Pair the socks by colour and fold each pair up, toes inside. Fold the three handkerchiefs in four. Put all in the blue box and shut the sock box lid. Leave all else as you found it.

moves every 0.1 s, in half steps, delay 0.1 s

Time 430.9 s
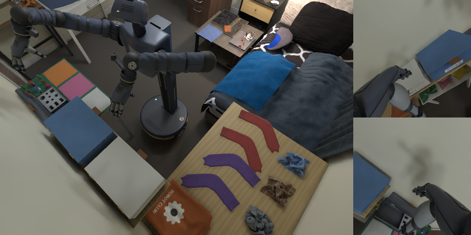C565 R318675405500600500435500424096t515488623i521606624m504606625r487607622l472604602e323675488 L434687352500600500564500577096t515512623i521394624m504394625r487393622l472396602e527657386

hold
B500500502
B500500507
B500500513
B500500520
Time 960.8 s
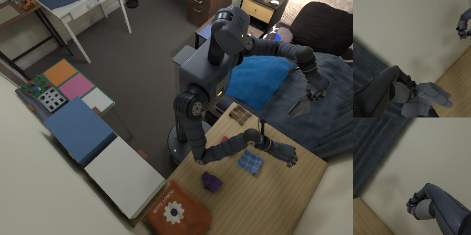C565 R621714296553582478575443468000t515542624i522552626m504550625r487551622l472553609e528752308 L661702367520594472448534578000t516462625i523448626m502448626r487452621l472451609e648715463

R500460500e500460500 L498460499e500460500
R500462500e499460502 L500460500e500462500
R500468500e493464505 L500468500e496464505
R500478500e490470505 L500478500e495470506
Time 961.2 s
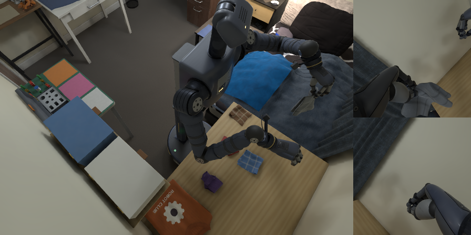C565 R622705296553582478575443468000t515542624i522552626m504550625r487551622l472553609e528743308 L661693367520594472448534578000t516462625i523448626m502448626r487452621l472451609e648706463

R499488502e493484502 L499488502e496484505
hold
hold
hold
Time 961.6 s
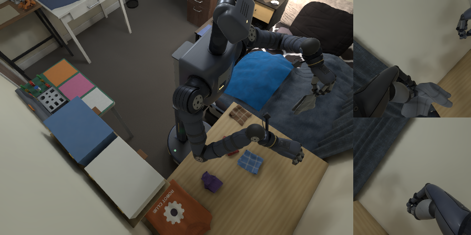C565 R621703296553582478575443468000t515542624i522552626m504550625r487551622l472553609e527739308 L661691367520594472448534578000t516462625i523448626m502448626r487452621l472451609e647702464

hold
hold
hold
B499500499
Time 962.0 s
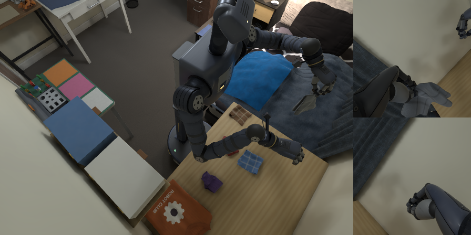C565 R621703296553582478575443468000t515542624i522552626m504550625r487551622l472553609e527739308 L661691367520594472448534578000t516462625i523448626m502448626r487452621l472451609e647702464

B493500498
B483500495
B471500492
R489494506 B461500490
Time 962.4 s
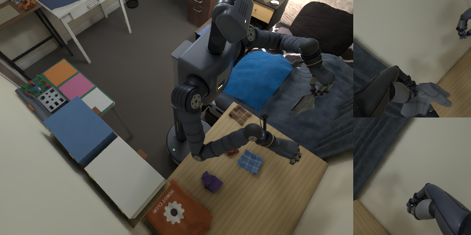C565 R618704297552582477575443467000t515542624i522552626m504550625r487552622l472553609e523739310 L658692367519594472449534579000t516462625i523448626m502448626r487452621l472451609e645702465

B453500488
B446501485
B440501483
B436501483
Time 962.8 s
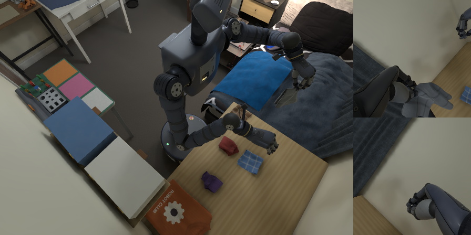C565 R592703310551582474573443463000t515542624i522552626m504550625r487551622l472553609e498739328 L635691378518594471453534581000t516462625i523448626m502448626r487452621l472451609e627702476

B435501482
B435501481
B436501482
B439501483
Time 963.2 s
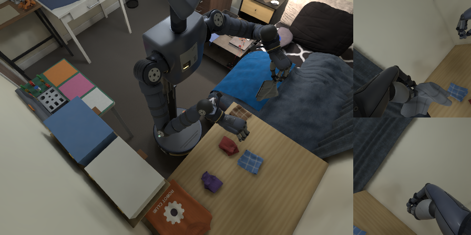C565 R567703323550582472571442460000t515542624i522552626m504550625r487552622l472553609e478739343 L614691389516594470457534583000t516462625i523448626m502448626r487452621l472451609e614702485

B445501485
B453501487
B461500489
Li496522490 B471500493
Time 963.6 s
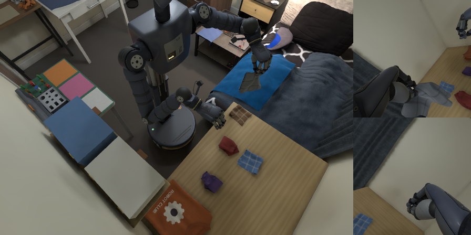C565 R544703338549582469569442457000t515542624i522552626m504550625r487551622l472553609e453739364 L594691401515594469461534585000t516462625i523448626m502448626r487452621l472451609e596702498

B481500495
B492500496
B499500495
B501500490
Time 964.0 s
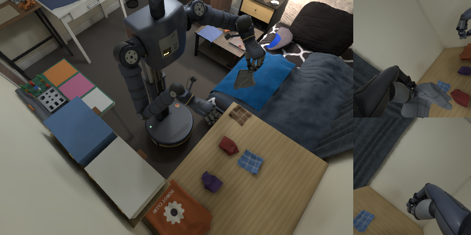C565 R539702341549582469569442456000t515542624i522552626m504550625r487551622l472553609e448739368 L590691404515594469462534586000t516462625i522448626m502448626r487452621l472451609e593702501

B500500483
B500500476
R493498502 L493496502 B500500469
R494498500 B500500462
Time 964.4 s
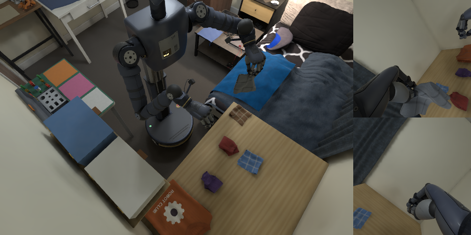C565 R531703335546582466566442451000t515542624i522552626m504550625r487551622l472553609e442739369 L586691394512594468468534588000t516462625i522448626m502448626r487452621l472451609e596702492

B500500456
L501502496 B500500451
R500500497500502500500 B500500445
R497500500 B500500440
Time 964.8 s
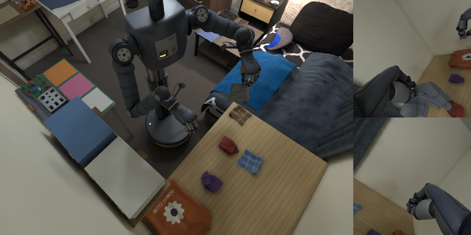C565 R512703326540582459557443442000t515542624i522552626m504550625r487551622l472553609e429739374 L576692377507594467481534592000t516462625i522448626m502448626r487452621l472451609e599702472

L496498502 B500500435
B500500431
R497500500 B500500427
L498500499 B500500424
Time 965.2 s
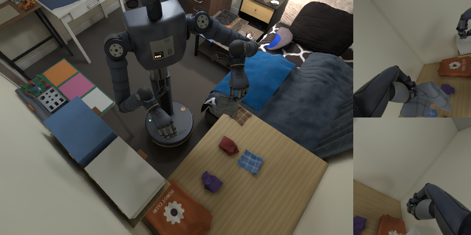C565 R483703320531582451544443431000t515542624i522552626m504550625r487551622l472553609e412739384 L555691356500594466501534594000t516462625i522448626m502448626r487452621l472451609e599702444

B500500422
B500500420
R499498502 L499498502 B500500418
B500500416
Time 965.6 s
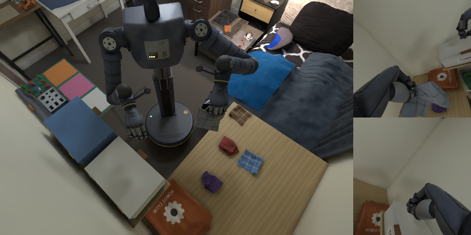C565 R453703320520582446528443423000t515542624i522552626m504550625r487551622l472553609e399739395 L531691339493594467521534592000t516462625i522448626m502448626r487452621l472451609e594702420

B500500416
B500500417
B500500418
B500500419
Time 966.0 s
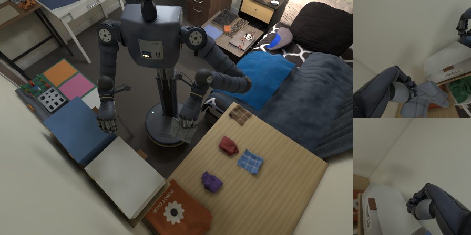C565 R418703328505582443508443418000t515542624i522552626m504550625r487551622l472553609e385739414 L499691327485594470543534583000t516462625i522448626m502448626r487452621l472451609e579702389

B500500422
B500500425
B500500428
B500500432
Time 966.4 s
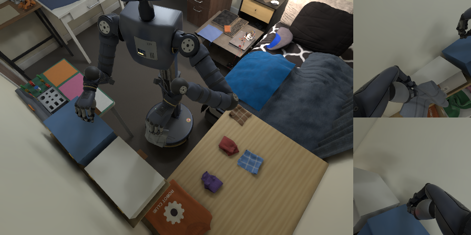C565 R385703345490582443486443419000t515542624i522552626m504550625r487551622l472553609e375739440 L463691323478594475564534569000t516462625i522448626m502448626r487452621l472451609e554702359

B500500436
B500500441
B500500446
B500501452
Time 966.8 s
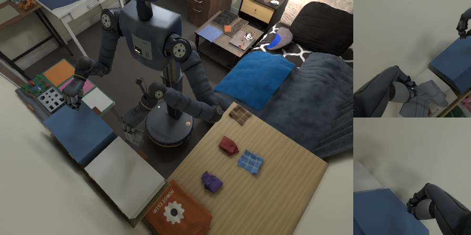C565 R365703362480582446471443423000t515542624i522552626m504550625r487551622l472553609e373739457 L438691326473594479575534556000t516462625i522448626m502448626r487452621l472451609e534702345

L503500500 B500501459
B500501465
R504500498 B500501471
B500501478
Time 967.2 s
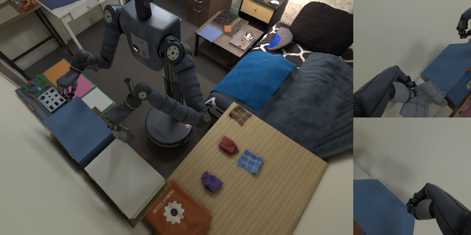C565 R356703373474582448464442427000t515542624i522552626m504550625r487551622l472553609e373739465 L424691329471594482581534548000t516462625i522448626m502448626r487452621l472451609e523702339

B501501486
R501498498 L503498500 B501501492
B504501497
L501500498 B514501500
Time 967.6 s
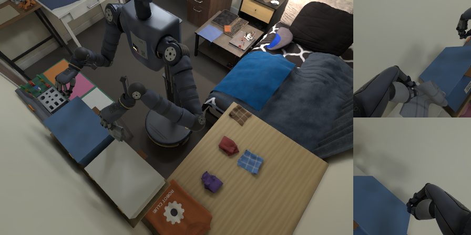C565 R353703376472582449461442428000t515542624i522552626m504550625r487551622l472553609e373739469 L419691331470594483582534545000t516462625i522448626m502448626r487452621l472451609e517702336

B523501500
B523500497
R491506492501498498500 B513500495
hold
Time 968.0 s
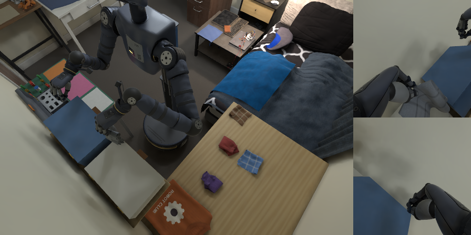C565 R347703369473582450461443428000t515542624i522552626m504550625r487551622l472553609e368739463 L414692323471594483582534546000t516462625i522448626m502448626r487453621l472451609e513702331

hold
hold
hold
R497504492
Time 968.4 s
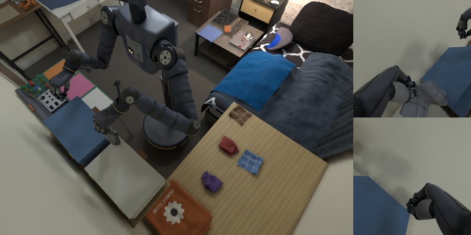C565 R348702372473582449461442428000t515542624i522552626m504550625r487551622l472553609e367739464 L414691326470594483583535545000t516462625i522448626m502448626r487453621l472451609e511702330

hold
R494504495
hold
hold
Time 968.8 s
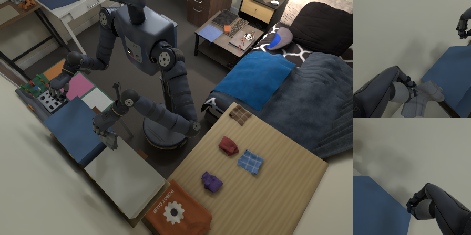C565 R347703369473582450461443428000t515542624i522552626m504550625r487551622l472553609e367739463 L413692324471594483583534545000t516462625i522448626m502448626r487453621l472451609e512702330

hold
hold
hold
hold
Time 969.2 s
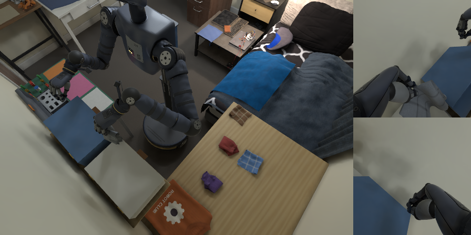C565 R347703370473582449462443428000t515542624i522552626m504550625r487551622l472553609e367739463 L414691324470594483582534545000t516462625i522448626m502448626r487453621l472451609e512702330

hold
hold
hold
hold
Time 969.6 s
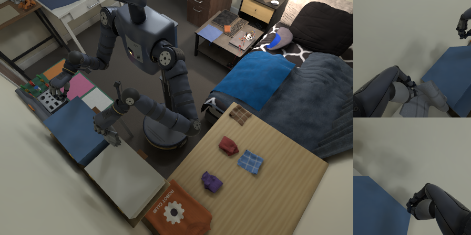C565 R347703370473582449462443428000t515542624i522552626m504550625r487551622l472553609e367739463 L414691325470594483582534545000t516462625i522448626m502448626r487453621l472451609e512702330

hold
hold
hold
hold
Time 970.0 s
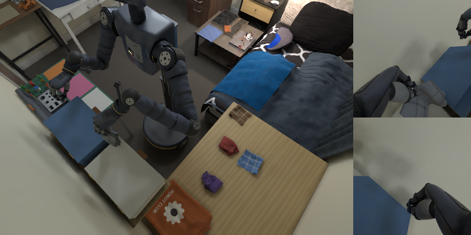C565 R347703370473582449461443428000t515542624i522552626m504550625r487551622l472553609e367739463 L414691324470594483582534545000t516462625i522448626m502448626r487453621l472451609e512702330

hold
hold
hold
hold
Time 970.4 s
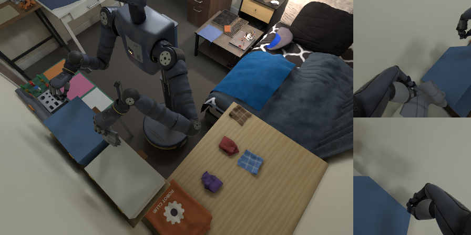C565 R347703370473582449461443428000t515542624i522552626m504550625r487551622l472553609e367739463 L414691324470594483582534545000t516462625i522448626m502448626r487453621l472451609e512702330

hold
hold
hold
hold
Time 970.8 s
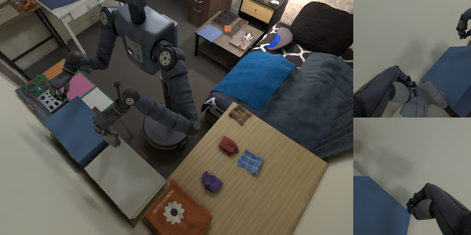C565 R347703370473582449461443428000t515542624i522552626m504550625r487551622l472553609e367739463 L414691324470594483582534545000t516462625i522448626m502448626r487453621l472451609e512702330

hold
hold
hold
hold
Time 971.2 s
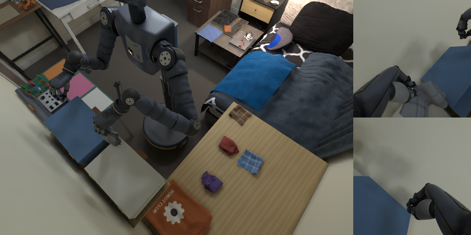C565 R347703370473582449461443428000t515542624i522552626m504550625r487551622l472553609e367739463 L414691324470594483582534545000t516462625i522448626m502448626r487453621l472451609e512702330

hold
hold
hold
hold
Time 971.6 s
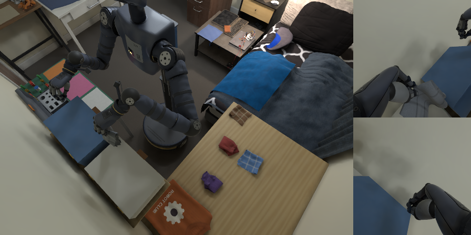C565 R347703370473582449461443428000t515542624i522552626m504550625r487551622l472553609e367739463 L414691324470594483582534545000t516462625i522448626m502448626r487453621l472451609e512702330

hold
hold
hold
hold
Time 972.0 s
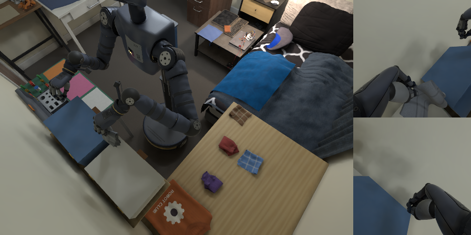C565 R347703370473582449461443428000t515542624i522552626m504550625r487551622l472553609e367739463 L414691324470594483582534545000t516462625i522448626m502448626r487453621l472451609e512702330

hold
hold
hold
hold
hold
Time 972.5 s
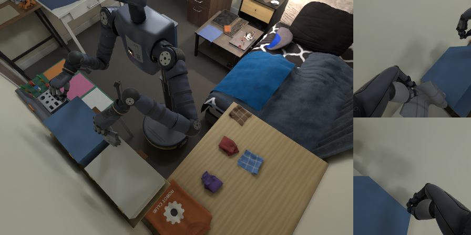C565 R347703370473582449461443428000t515542624i522552626m504550625r487551622l472553609e367739463 L414691324470594483582534545000t516462625i522448626m502448626r487453621l472451609e512702330

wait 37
Rt502502499i500501500
Rt519510496i502524504m499508503r500503501
Rt538523486i504557497m498540508r498520505l496509502
Rt543536473i504572482m499579495r495556500l489531500
Rt527543463i502560471m501581479r496576484l486551490
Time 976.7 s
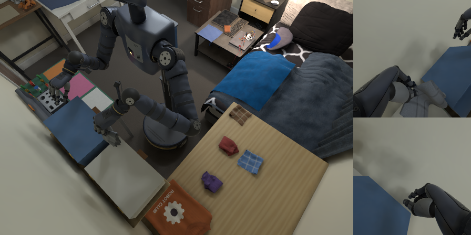C565 R347703370473582449461443428022t553564611i526607624m502594633r484577627l467566611e367739463 L414691324470594483582534545000t516462625i522448626m502448626r487453621l472451609e512702330

Rt505539463i501533477m502558470r498563476l492551480
Rm502525481l499536478
Rt492510491i500503498r501510491l499514488
Rt496499503i500494505m500485511r501499500
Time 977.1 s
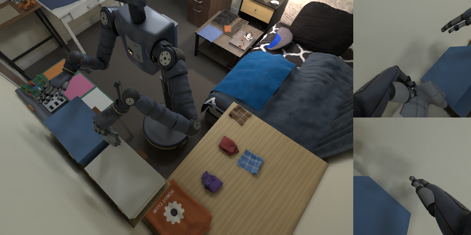C565 R347703370473582449462443428029t560601575i527640601m504650605r482639604l459618590e367739463 L414691324470594483582534545000t516462625i522448626m502448626r487453621l472451609e512702330

Rt494490512i502485512m500435521r503459518l500487509
Rt488483517i503482514m500398490r506411502l511445513
Rt479482513i502479513m501414447r506407457l520422484
Rt481488508r504446441l516440456
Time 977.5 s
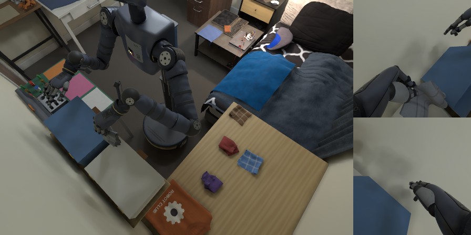C565 R347703370473582449461443428000t544586592i529620617m505546597r489549602l467559600e367739463 L414691324470594483582534545000t516462625i522448626m502448626r487453621l472451609e512702330

Rt488492503i499490504l511479457
Rt497497501m500499493l503498482
Rt500497500m500501494r500501494l501500495
R501500498499500502500l500500496
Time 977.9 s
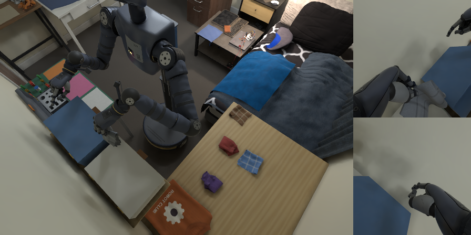C565 R347703370473582449461443428000t533580595i528610621m505539568r491536562l478537558e367739463 L414691324470594483582534545000t516462625i522448626m502448626r487453621l472451609e512702330

R503500497495500503500 L501500498
R505502494490498505500t499499500 L503500500
R508502494486498507500 L506498500
R508504494484498507500
